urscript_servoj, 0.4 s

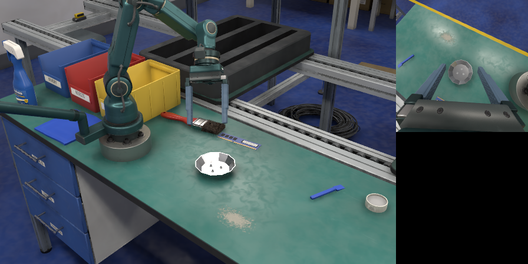R joints -59 10 121 -38 66 -36, 243 85 145, 39 -45 -81, -87 -48 -15, 80. Camera 924 -651 718, -60 61 -52, 73 68 -3
servoj([-1.0217, 0.1808, 2.1139, -0.6635, 1.1582, -0.6334])
rq_move(0)

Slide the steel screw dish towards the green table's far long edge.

servoj([-1.0172, 0.7551, 1.4983, -0.4715, 1.3504, -0.6006])
